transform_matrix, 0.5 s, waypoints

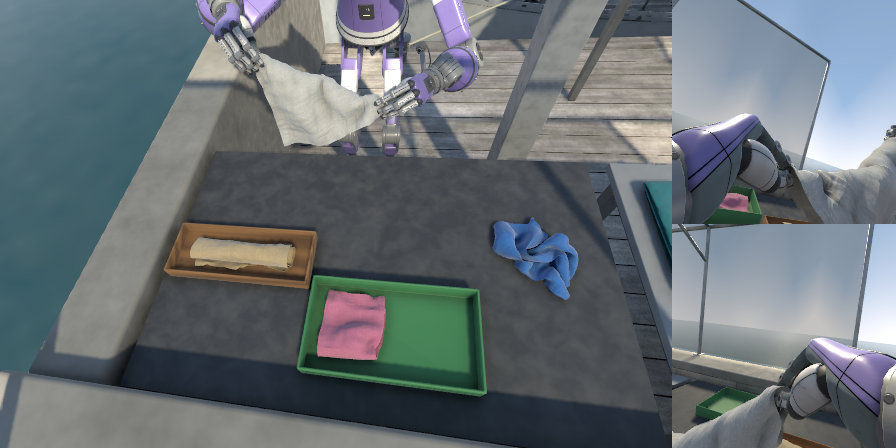R 646 -164 1199, 42 56 -72, 87 -1 50, 0, tips 16 44 122, 21 57 125, 5 55 125, -13 51 121. L 633 97 1080, 42 -87 -26, -78 -20 -60, 0, tips 14 -39 125, 22 -50 125, 3 -47 125, -13 -47 122. Base. Camera 1306 151 1647, -51 -17 -85, -15 98 -11
right matrix: -0.275 0.866 0.418 0.646 0.829 -0.007 0.559 -0.164 0.487 0.500 -0.716 1.199; gripper: 0.000; thumb: 0.016 0.044 0.122; index: 0.021 0.057 0.125; middle: 0.005 0.055 0.125; ring: -0.013 0.051 0.121
left matrix: -0.466 -0.776 0.425 0.633 -0.455 -0.202 -0.867 0.097 0.759 -0.598 -0.259 1.080; gripper: 0.000; thumb: 0.014 -0.039 0.125; index: 0.022 -0.050 0.125; middle: 0.003 -0.047 0.125; ring: -0.013 -0.047 0.122
base: 0.000 0.000 0.000

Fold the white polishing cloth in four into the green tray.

right matrix: -0.272 0.894 0.357 0.654 0.791 -0.004 0.611 -0.165 0.548 0.449 -0.706 1.125; thumb: 0.019 0.067 0.110; index: 0.020 0.040 0.118; middle: 0.005 0.047 0.121
left matrix: -0.387 -0.805 0.451 0.645 -0.659 -0.101 -0.745 0.115 0.645 -0.585 -0.491 1.145; thumb: 0.018 -0.067 0.112; index: 0.019 -0.033 0.118; middle: 0.005 -0.039 0.121
